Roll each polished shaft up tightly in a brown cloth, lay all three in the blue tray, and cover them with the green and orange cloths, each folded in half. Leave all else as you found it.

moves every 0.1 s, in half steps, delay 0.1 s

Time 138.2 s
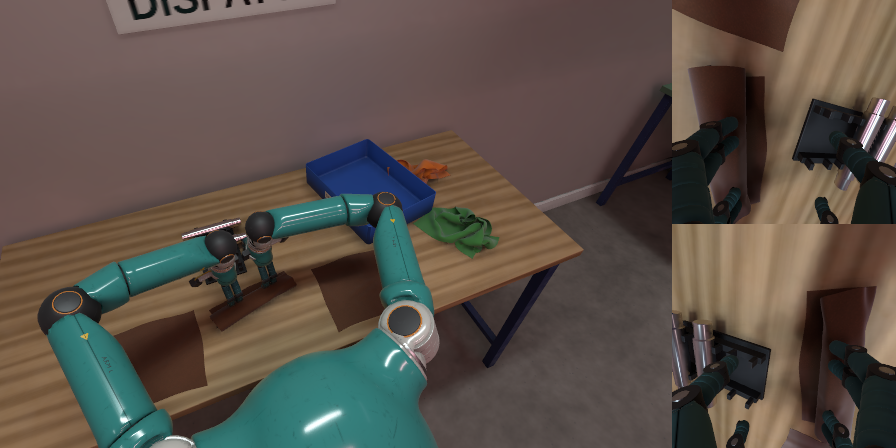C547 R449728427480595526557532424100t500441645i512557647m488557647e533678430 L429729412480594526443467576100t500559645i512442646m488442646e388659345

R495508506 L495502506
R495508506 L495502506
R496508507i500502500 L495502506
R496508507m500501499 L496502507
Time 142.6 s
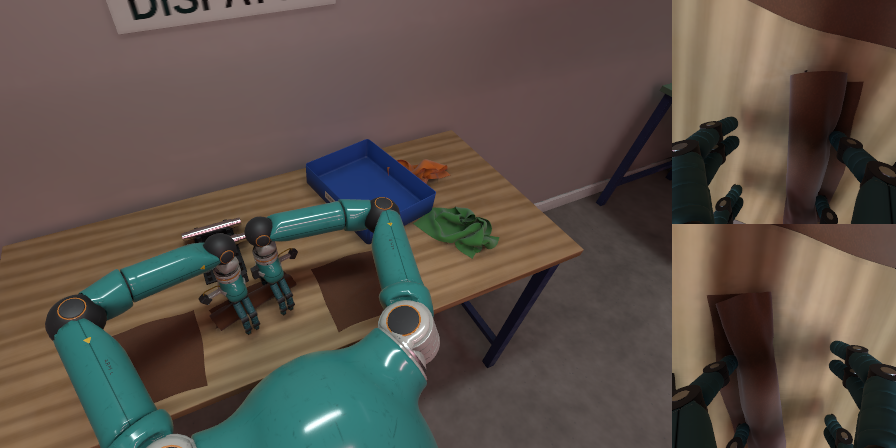C547 R463736408506600493560491420101t500440645i512558646m488558647e532682430 L443737393506599492440510580099t500559645i512442646m488442646e387667346

R508500491498500499500 L508500491
R508500491 L506500490
R508500491 L506500490
R508500491t500501501 L508500491
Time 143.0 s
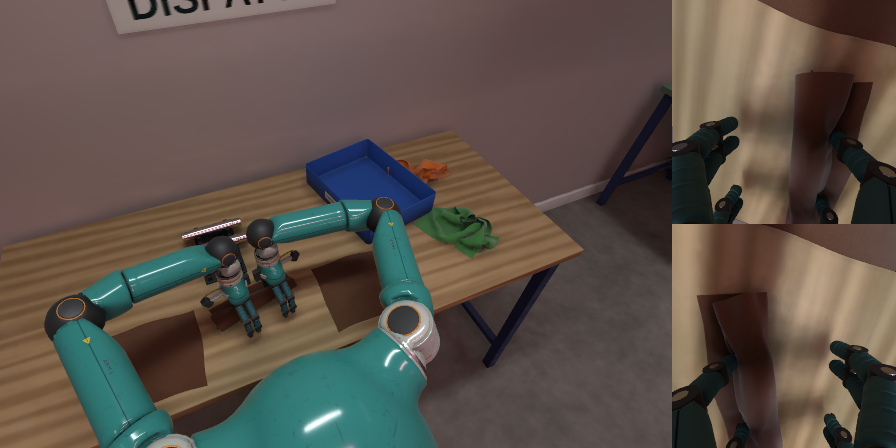C547 R464736406506599492560490421101t500440645i512558646m488558647e533683430 L445737391506599492440510580100t500559645i512442646m488442646e386666346

R508500491 L507498492
R506500490 L507498492
R505500491t500501500 L508500491
R505498491 L508498491
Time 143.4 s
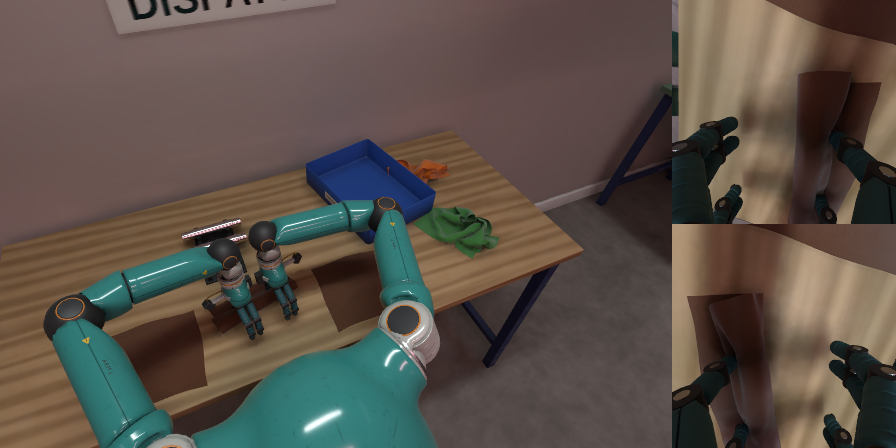C547 R466736405506600492560490420101t500440646i512558646m488558647e534682430 L446737389506599492440510580100t500559645i512442646m488442646e387666345

R508496491 L505494491
R508494491 L505492491
R507492492t500502500 L507492492
R505492491 L507494492
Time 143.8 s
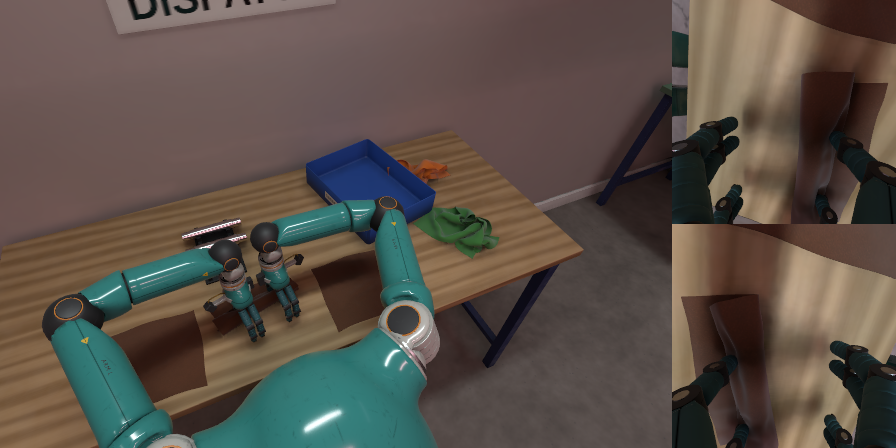C547 R467735403506600492560490421101t500440645i512558646m488558647e535682430 L448735387506599492440510580100t500559645i512442646m488442646e386665345

R505494491 L507494492
R508496491 L505494491
R508494491e506490500 L506494490
R507494492t500499500 L506496490
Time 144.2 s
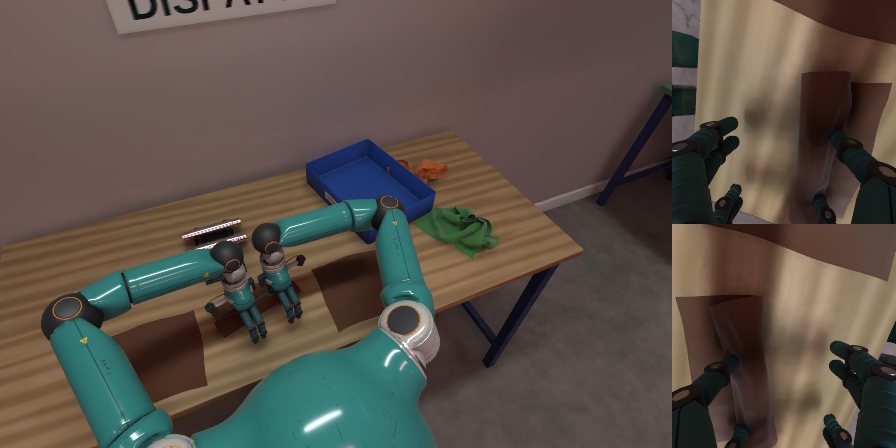C547 R469734401506599492560490421100t500441645i512558646m488558647e535681430 L449734386506599492440510580100t500559645i512442646m488442646e386664345

R505496491 L508496491
R506498490 L508498491
R508496491 L508496491
R508496491 L506496490
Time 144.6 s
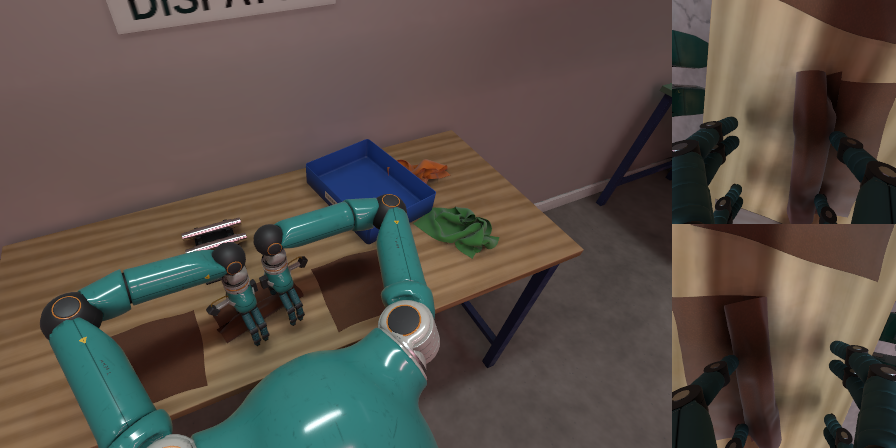C547 R470733399506599492560490421100t500441645i512558646m488558647e536680430 L451733383506599492440510580100t500559645i512442646m488442646e387663345

R505496491 L505496491
R505496491 L507498492
R508498491 L508498491
R508498491 L508498491
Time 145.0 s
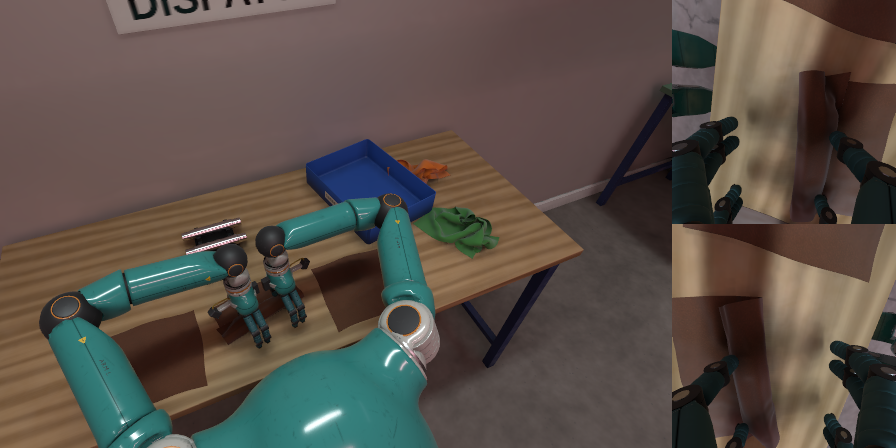C547 R472732397506599492560490421100t500441645i512558646m488558647e537680430 L452733381506599492440510580100t500559645i512442646m488442646e387663345

R508498491 L506498490
R506498490 L505498491
R505500491 L507498492
R507500492 L508500491
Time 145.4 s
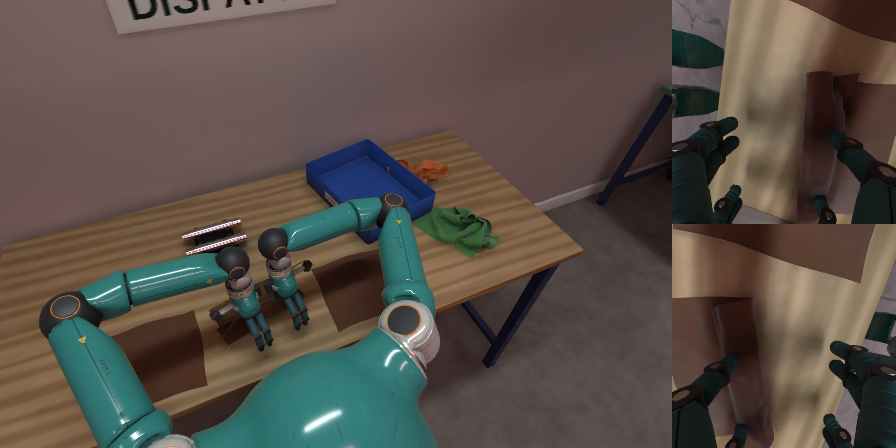C547 R473732395506599492560490421100t500441645i512558646m488558647e537679430 L453732380506599492440510580100t500559645i512442646m488442646e387662345

R507500492 L508500491
R508500491 L507500492
R506500490t500501500 L505500491
R506500490 L506500490
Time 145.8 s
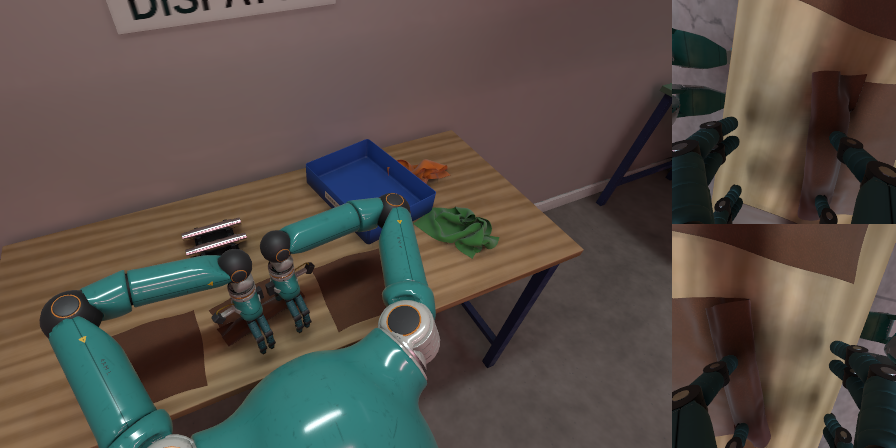C547 R475732393506600492560490420101t500440645i512558646m488558647e538679430 L455732378506599492440510580100t500559645i512442646m488442646e387662345

R505500491 L507500492
R507502492 L507500492
R507502492 L507500492
R507502492 L507500492
